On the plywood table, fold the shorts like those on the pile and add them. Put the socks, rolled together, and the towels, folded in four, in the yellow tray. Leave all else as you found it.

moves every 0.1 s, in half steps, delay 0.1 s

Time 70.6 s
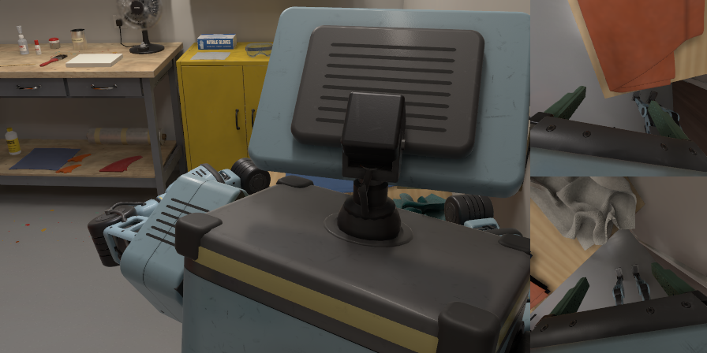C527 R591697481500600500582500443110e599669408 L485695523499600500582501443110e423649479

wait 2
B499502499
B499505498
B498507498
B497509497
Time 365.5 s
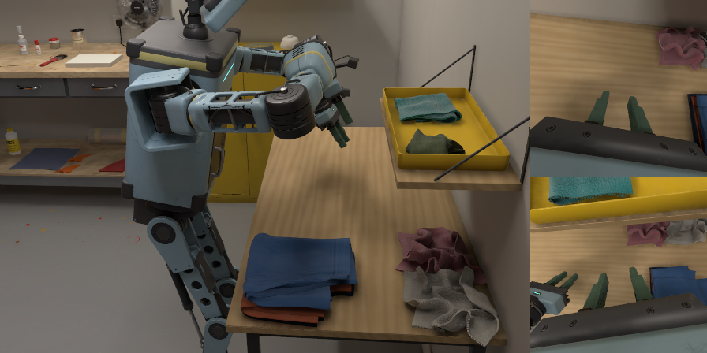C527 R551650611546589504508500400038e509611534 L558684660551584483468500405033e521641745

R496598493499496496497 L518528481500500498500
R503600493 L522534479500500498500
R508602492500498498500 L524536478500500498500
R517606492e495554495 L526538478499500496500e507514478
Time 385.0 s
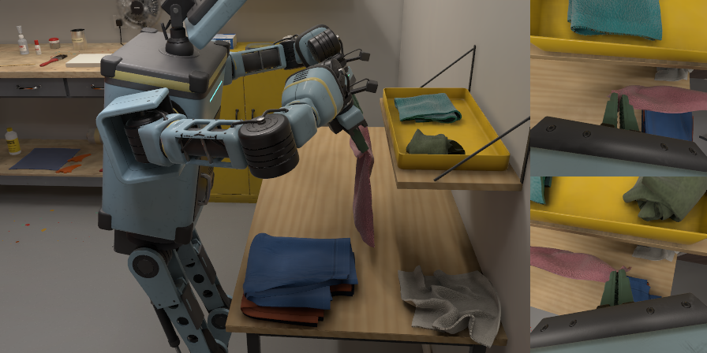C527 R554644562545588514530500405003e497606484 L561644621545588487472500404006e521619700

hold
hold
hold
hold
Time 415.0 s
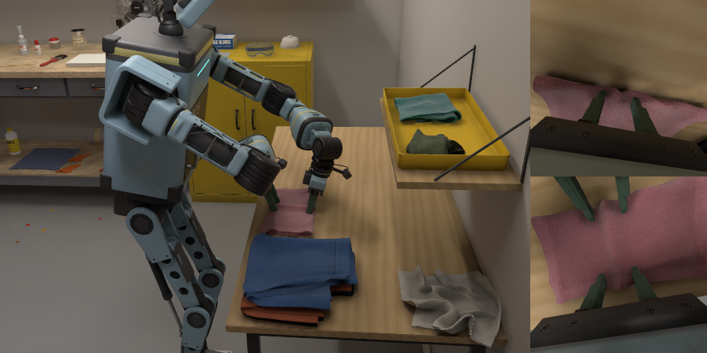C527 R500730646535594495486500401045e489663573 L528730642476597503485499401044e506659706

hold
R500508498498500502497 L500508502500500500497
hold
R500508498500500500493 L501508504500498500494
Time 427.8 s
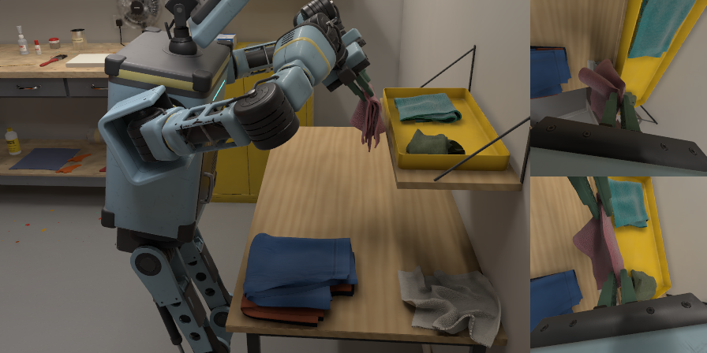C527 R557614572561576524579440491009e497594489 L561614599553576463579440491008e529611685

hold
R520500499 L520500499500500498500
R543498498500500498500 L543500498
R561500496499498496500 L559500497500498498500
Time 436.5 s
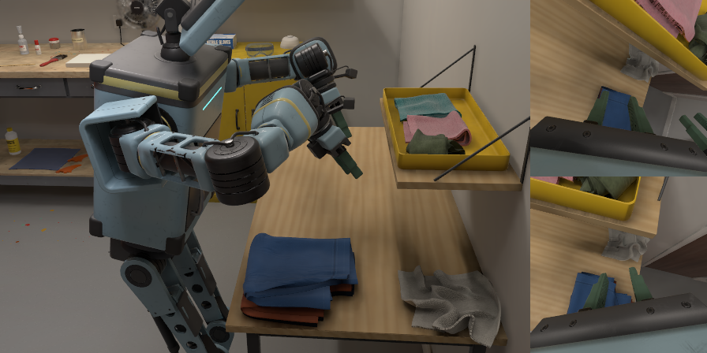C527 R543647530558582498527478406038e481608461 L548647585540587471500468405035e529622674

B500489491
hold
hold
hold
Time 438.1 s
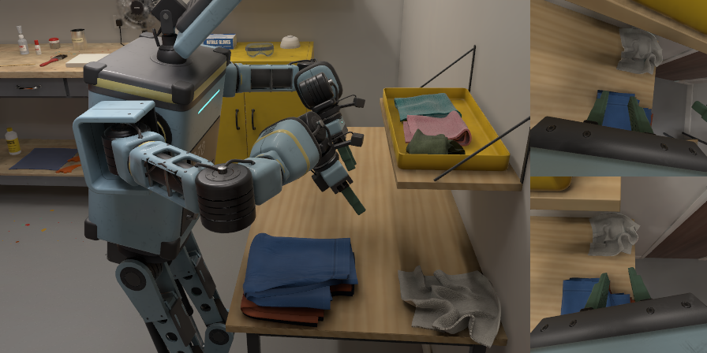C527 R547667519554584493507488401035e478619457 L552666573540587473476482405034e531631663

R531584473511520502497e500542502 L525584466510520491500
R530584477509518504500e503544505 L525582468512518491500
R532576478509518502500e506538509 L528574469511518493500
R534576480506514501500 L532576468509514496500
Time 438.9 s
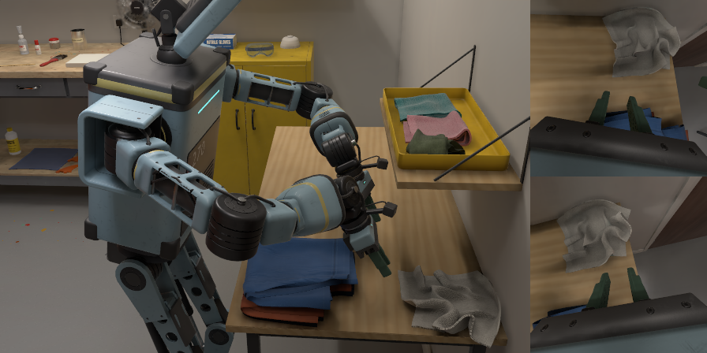C527 R564701510550586491486497401032e482636463 L567701558542588477457496410032e531644646

R547566483504506501500 L547566471502506498500e493526452
R540550487502506500500 L540550477502506498500
R529538491502504500500 L531536483503506497500
R516520496 L516520490
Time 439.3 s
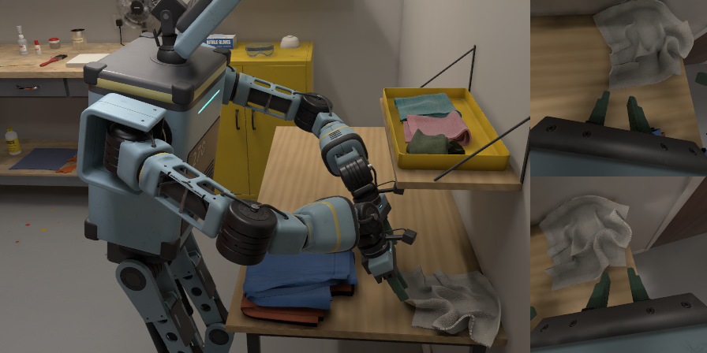C527 R573713507549587491482500402032e486642469 L576713553542588477453499412032e530648637

hold
R500498502
hold
hold
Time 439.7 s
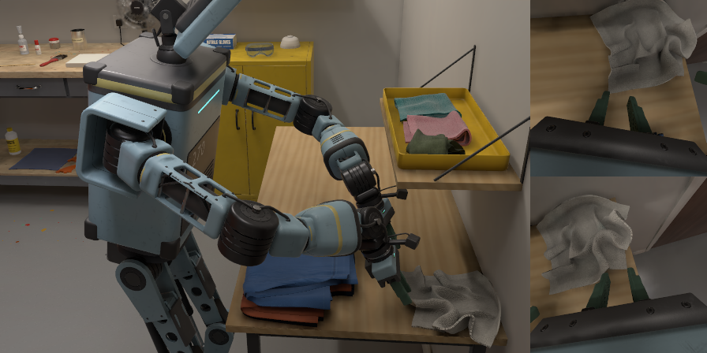C527 R574714507549587491482500402032e486643469 L576714553542588477452500412032e529649636

hold
R505522497500502500497 L511520495
R511544493500504500497 L523540493
R517558492500506500500 L527554492
R525554492 L528554489
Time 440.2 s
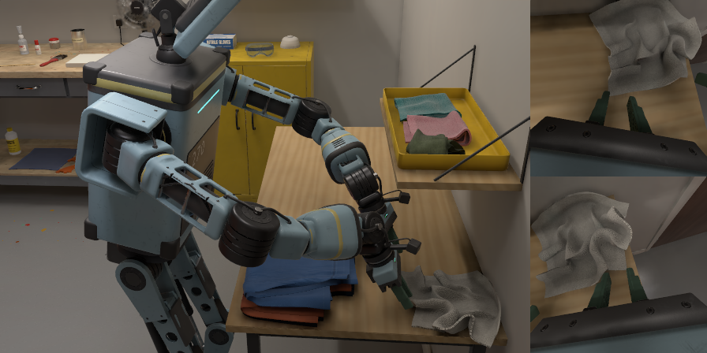C527 R575720506549587490480500402029e487647473 L580720552542588477452500412032e528652632

R532544495500502500500 L524546490
R534530496 L516536490
R526522498 L513524493
R516520500 L509520494
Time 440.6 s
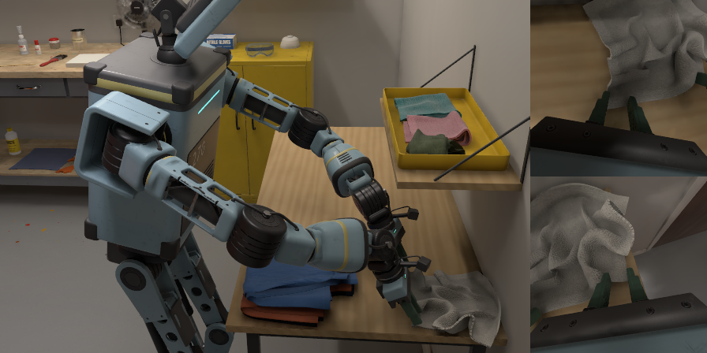C527 R582729505549587489479500402029e491652481 L584729550542588477452500412032e524656625

R508512500 L506512499
L502506500500500498497
L500506500
hold
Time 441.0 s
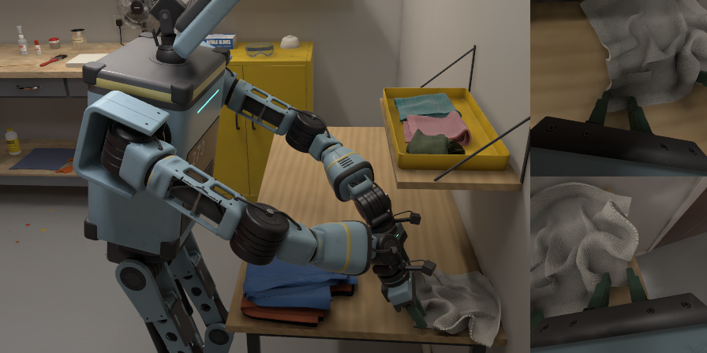C527 R583730505549586489479500402029e491652483 L585730549543587476452500412029e524656623

hold
L500506502500500502500
hold
hold
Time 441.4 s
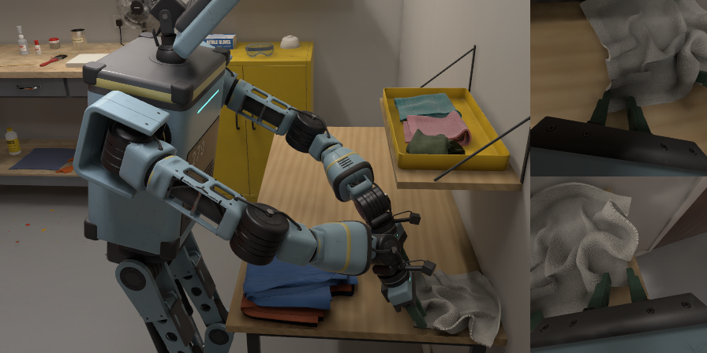C527 R583730505549586489479500402029e491653483 L585730549543587476452500412029e524657623

R500504500500500500497 L500506502500500500497
hold
R500506500
R500506500500500502497
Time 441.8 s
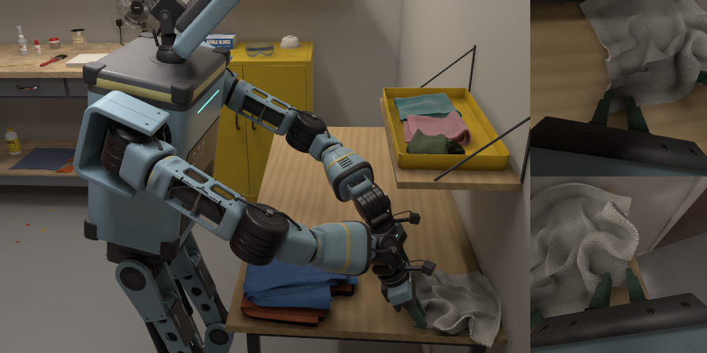C527 R584730505550586489479500402026e491653483 L585730549543587476452499412027e524657624

hold
hold
hold
R500506498498500500497 L500506500502500502496
R500506498498500500496
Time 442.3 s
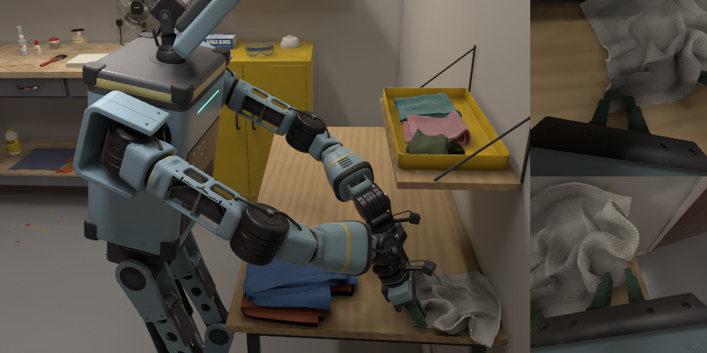C527 R584730505549586489479500402021e491653483 L585730549543587476452499412026e524657624

hold
hold
R500506500500500502497 L500506502500498502496
R500506500500500502496 L500508502
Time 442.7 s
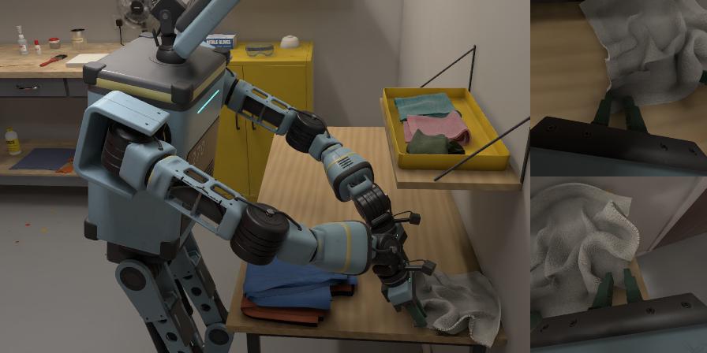C527 R584730505549586489479500402017e491653483 L585730549543587476452500412019e524656623

L500508502500500500497
hold
R500506498500500500497 L500508502500500502497
Re502496500
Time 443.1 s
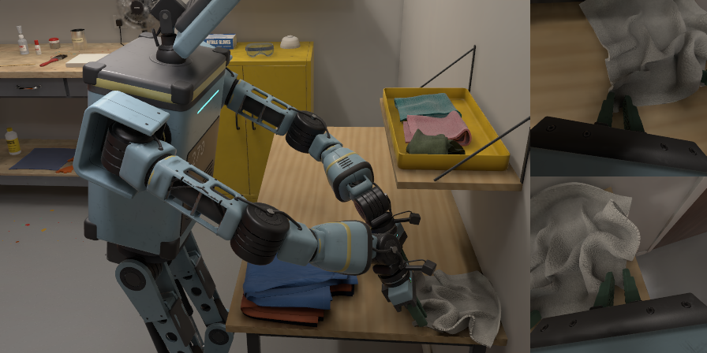C527 R584730505549586489479500402014e491653483 L585730549543587476452499412014e524657623

hold
hold
hold
R498508498500500502493 L500508502502500500493
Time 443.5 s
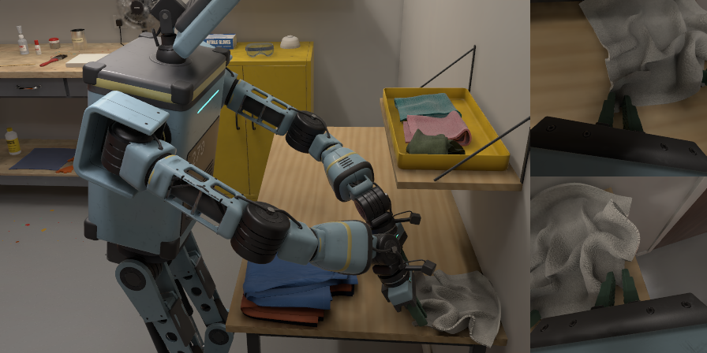C527 R584730505549586489479500402014e492652483 L585730549543587476452499412014e524657623

R498508498500500502493 L500508502502500500493
hold
hold
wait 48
R492496500498498502500 L495496507
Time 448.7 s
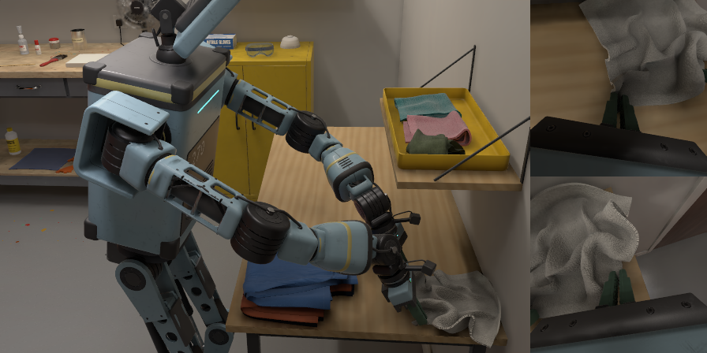C527 R584730505549586490479500402005e492652483 L585730549543587476452500412007e524657623

R486482501498494502500 L491484512e514486526
R480466502500492502500 L486468518
R476456503500492502500 L480456521500498500495
R470452505500492502500 L477452524
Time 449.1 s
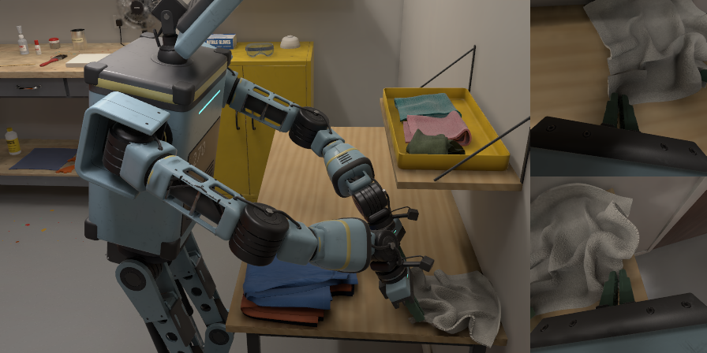C527 R581725505549587491483500401005e489648476 L583725552543587477452500412006e527653631

R471452507500492502500 L477452526500500502500
R471452507500494502500e486468466 L480450529
R469450509500494502500 L478450530
R468446513500492502500 L475448534500502500500
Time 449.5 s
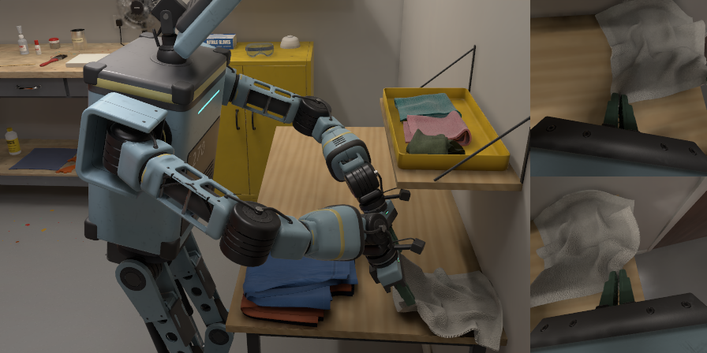C527 R574714507549587494488500401005e486641468 L578714558543587477453500412004e530648642

R467444518500492500500 L474444537e508468554
R466442522500494500500 L474442539e508464552
R466442522500494502500 L474442541500502502500
R468440524500492502500 L476442540
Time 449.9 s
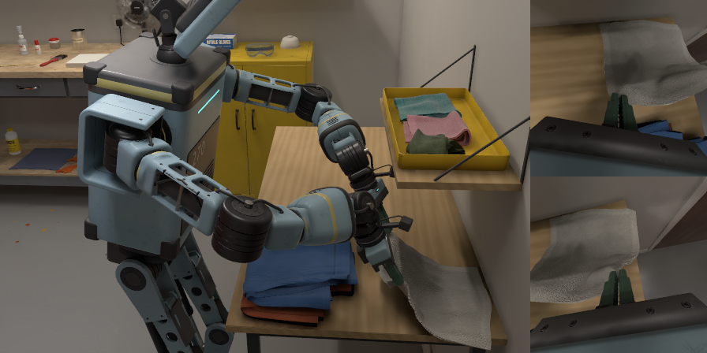C527 R567701511549587497494500400005e483636463 L572701565543587476452500412004e531641654

R470436523500494500500 L478438538
R473438525500496500500e498466490 L479438535
R477438524500496500500e501464494 L481436533500502500500
R478436528e502466500 L483434533502504500500
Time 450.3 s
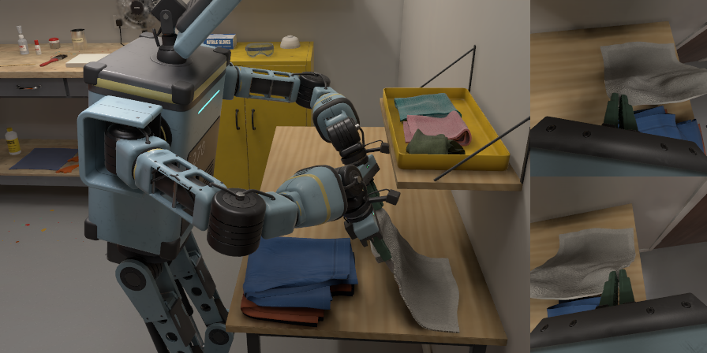C527 R561687516549587499498500400005e482629460 L568687574542587476451499413004e531635663

R478434530500498502500e504468501 L481434535
R480432531e507468505 L483434533500502502500
R480436529500498502500e507470505 L484438530500502502500
R481432527500498500500e505466505 L487432525500502500500
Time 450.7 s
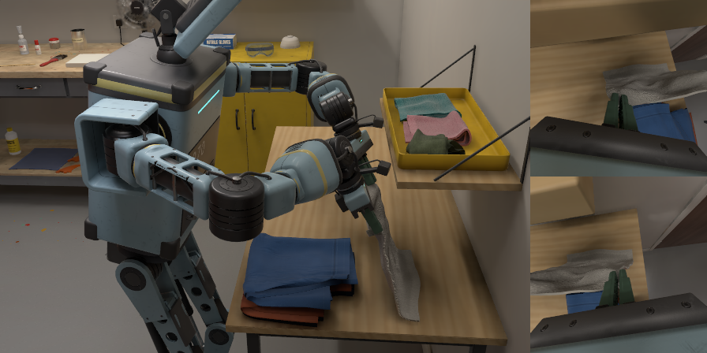C527 R556673522548588499499500400005e483621461 L564673581542587475449500414004e529627671

R481438523500498500500e505466505 L487438523500504500500
R482434520500498502500 L490434521500504502500
R482430519 L494432520503504503500
R483430516501500504500 L493428516503504503500e495458507
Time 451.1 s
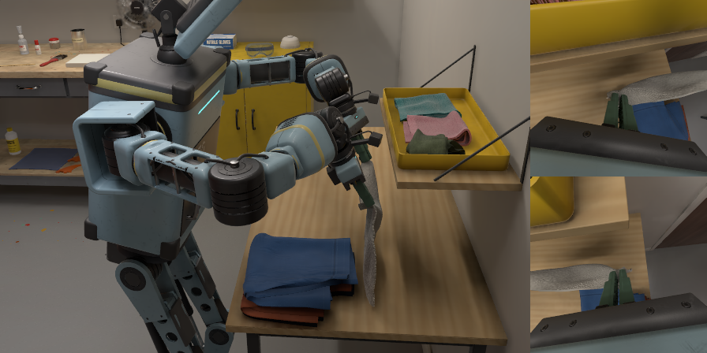C527 R552658527548588500501500400005e484614462 L561658586541588474447499415004e528620675

R485432516 L493430514503504503500e495458507
R485434514499500504500 L495434513e495464505
R482442512499500504500 L495442513503504503500
R480452513501500504500 L492454512503504503500
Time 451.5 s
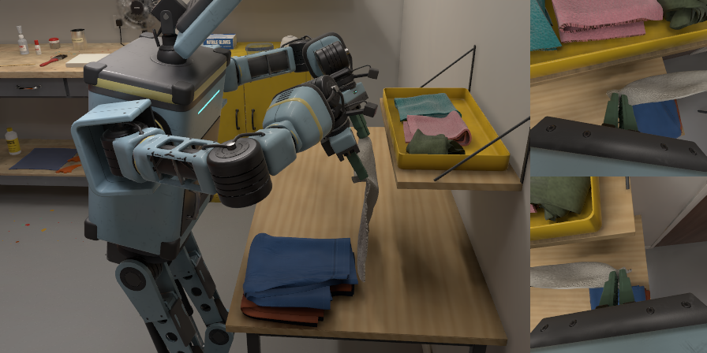C527 R548643530546589500501500400005e485606464 L560643589538589475445500417004e527612676

R476470514501500504500 L486470511503504503500
R464484512499500506500 L472484513503502505500
R450494513500500508500 L456492514504502507500
R436498515500500510500 L440498516506500507500
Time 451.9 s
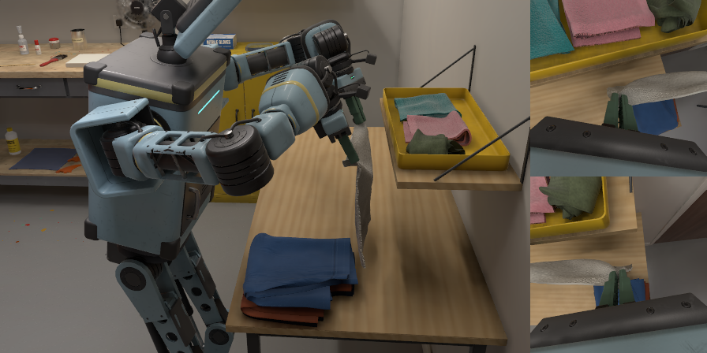C527 R542637533542591500501500400005e484603465 L555637592534591476443500418004e526610678

R428498516500500510500e491484496 L430500516506500507500
R435500513500500510500 L433500513506500509500
R451502509500500508500 L447500512506500509500
R475502506499500506500 L471502507
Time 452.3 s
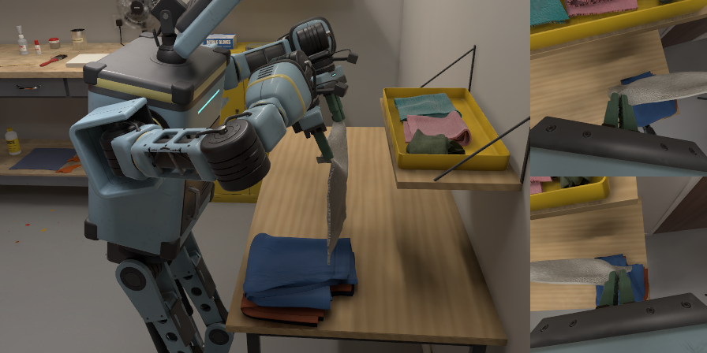C527 R527637536536593500501500400005e483601464 L541637595529593479443500418004e525608679

R492500502 L490500502
hold
hold
hold
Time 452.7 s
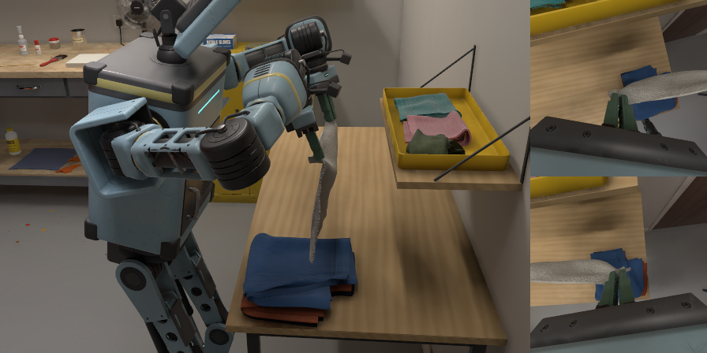C527 R525637536534594500501500400005e483601464 L539637595528594480443500418004e525608679

hold
hold
hold
hold
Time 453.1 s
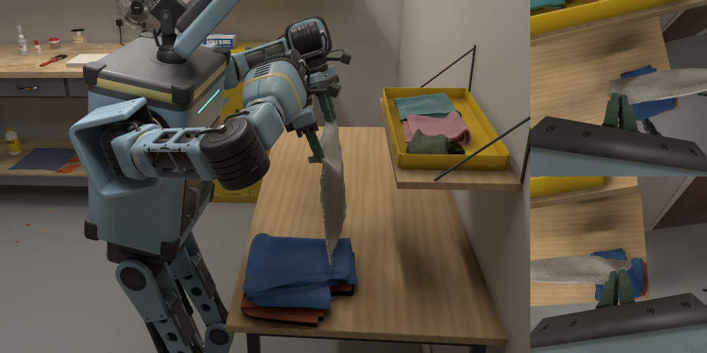C527 R525637536534594500501500400005e483601464 L539637595528594480443500418004e525608679

hold
hold
hold
hold
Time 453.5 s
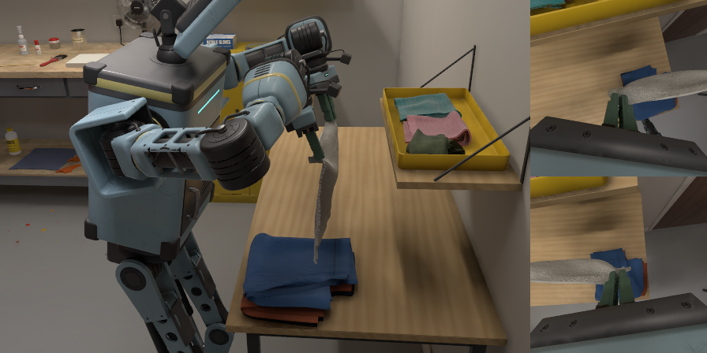C527 R525637536534594500501500400005e483601464 L539637595528594480443500418004e525608679

hold
hold
hold
hold
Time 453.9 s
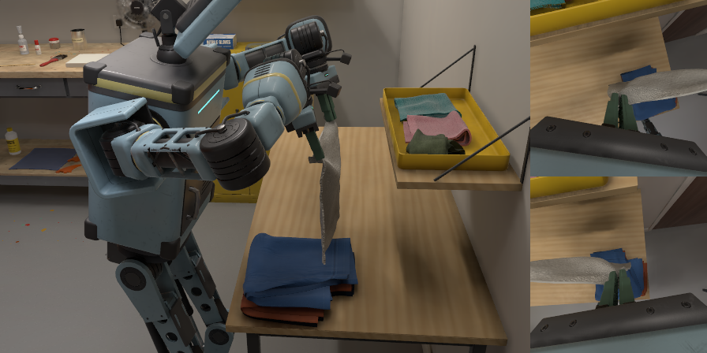C527 R525637536534594500501500400005e483601464 L539637595528594480443500418004e525608679

hold
hold
hold
hold
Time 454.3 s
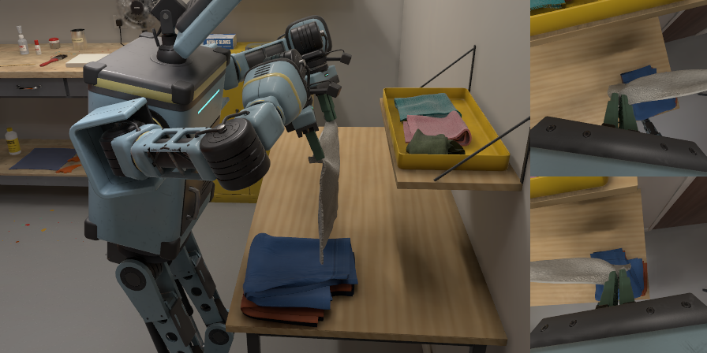C527 R525637536534594500501500400005e483601464 L539637595528594480443500418004e525608679

hold
hold
hold
hold
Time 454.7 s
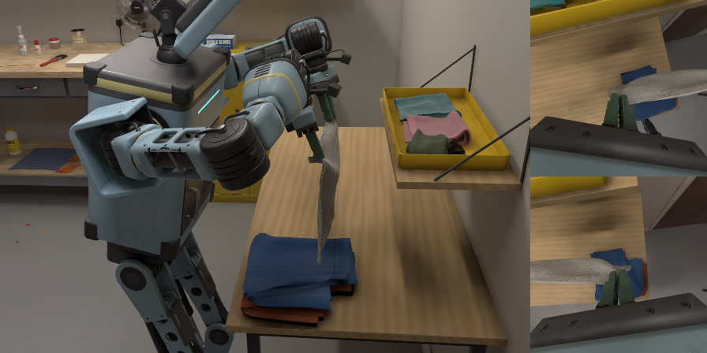C527 R525637536534594500501500400005e483601464 L539637595528594480443500418004e525608679

hold
hold
hold
hold
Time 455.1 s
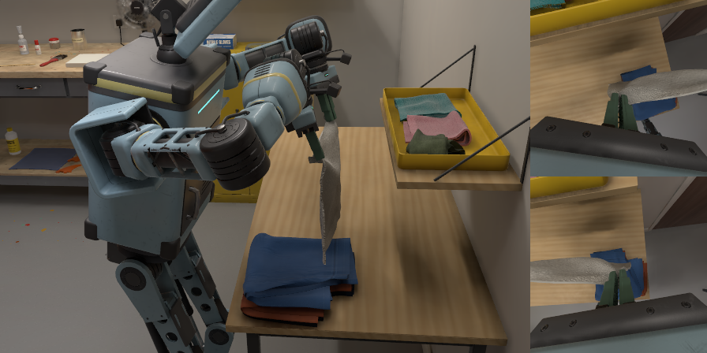C527 R525637536534594500501500400005e483601464 L539637595528594480443500418004e525608679

hold
hold
hold
hold
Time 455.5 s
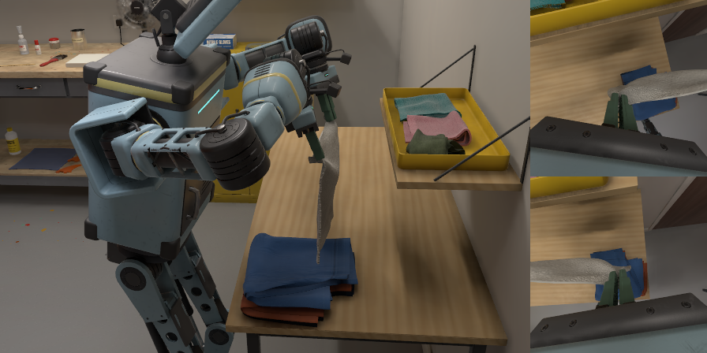C527 R525637536534594500501500400005e483601464 L539637595528594480443500418004e525608679

hold
hold
hold
hold
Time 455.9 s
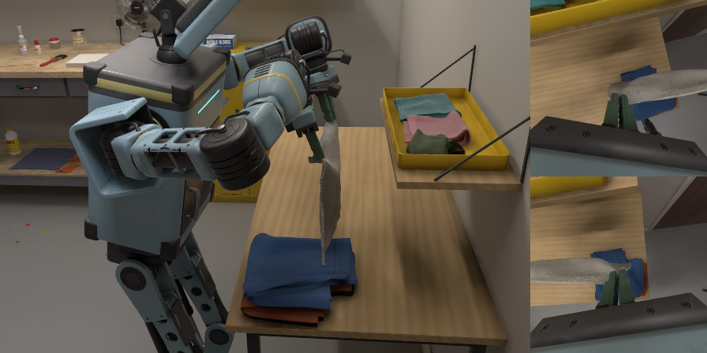C527 R525637536534594500501500400005e483601464 L539637595528594480443500418004e525608679

hold
hold
hold
hold
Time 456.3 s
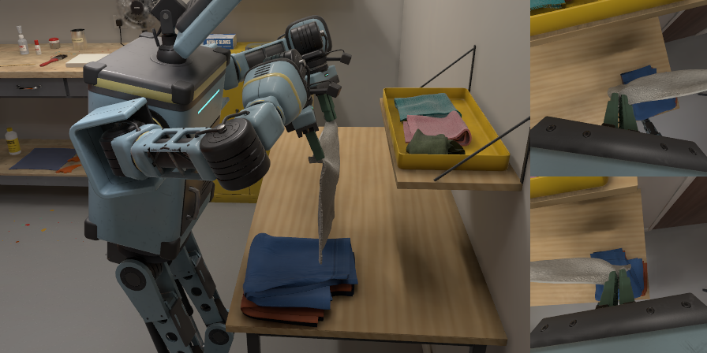C527 R525637536534594500501500400005e483601464 L539637595528594480443500418004e525608679

hold
hold
hold
hold
